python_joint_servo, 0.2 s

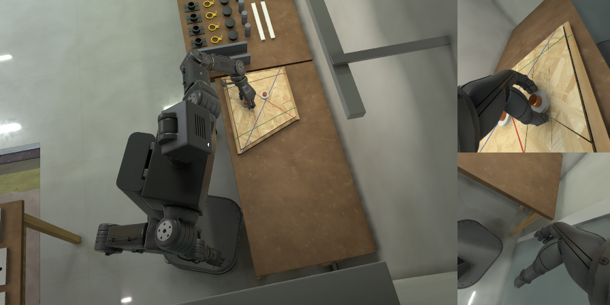R joints -60 4 -2 136 -1 -58 5, 129 -196 92, -32 0 -95, 95 0 -32, 81, tips 13 -10 103, 18 89 104, 3 90 105, -11 90 102, -24 88 86. L joints -44 57 8 63 135 -50 -117, 175 549 40, 0 0 -100, -76 64 0, 52, tips 13 -6 105, 20 -70 106, 5 -71 105, -8 -34 52, -18 -33 47. Torso joints 929. Base. Camera 276 -358 1645, -8 37 -93, 99 16 -3
right.servo_j([-1.046, 0.070, -0.033, 2.371, -0.023, -1.007, 0.089])
right.gripper.move(0.081)
right.move_thumb(0.013, -0.010, 0.103)
right.move_index(0.018, 0.089, 0.104)
right.move_middle(0.003, 0.090, 0.105)
right.move_ring(-0.011, 0.090, 0.102)
right.move_little(-0.024, 0.088, 0.086)
left.servo_j([-0.765, 0.989, 0.133, 1.093, 2.353, -0.871, -2.034])
left.gripper.move(0.052)
left.move_thumb(0.013, -0.006, 0.105)
left.move_index(0.020, -0.070, 0.106)
left.move_middle(0.005, -0.071, 0.105)
left.move_ring(-0.008, -0.034, 0.052)
left.move_little(-0.018, -0.033, 0.047)
torso.move(0.929)
base.move(0.000, 0.000, 0.000)

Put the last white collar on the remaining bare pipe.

left.servo_j([-0.788, 0.997, 0.148, 1.113, 2.357, -0.865, -2.025])
left.gripper.move(0.059)
left.move_thumb(0.013, -0.001, 0.105)
left.move_index(0.020, -0.077, 0.106)
left.move_middle(0.006, -0.077, 0.105)
left.move_ring(-0.008, -0.034, 0.055)
left.move_little(-0.018, -0.033, 0.049)
